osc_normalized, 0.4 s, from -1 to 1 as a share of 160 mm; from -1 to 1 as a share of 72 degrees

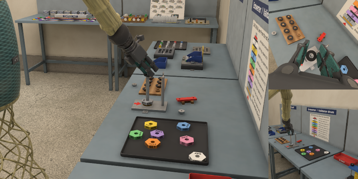R 768 63 178, 52 42 -75, 63 -78 0, 35. Base. Camera 799 -1257 591, -7 93 -36, 100 7 -1

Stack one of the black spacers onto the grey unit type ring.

[-0.001, 0.003, -0.289, 0.001, -0.005, 0.001, 0.55, 0.000, 0.000, 0.000]
